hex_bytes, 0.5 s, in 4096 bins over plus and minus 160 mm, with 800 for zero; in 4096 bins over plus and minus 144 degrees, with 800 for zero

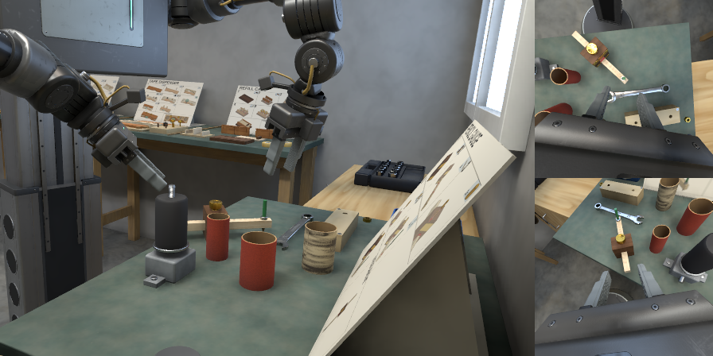R -190 190 746, 68 71 20, 29 0 -96, 48. L 35 157 781, -25 94 24, 69 0 73, 47. Camera 306, 1 23 97, 100 -6 0

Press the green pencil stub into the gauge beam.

8088057F680080080089E7FB8017ED8008008008A7
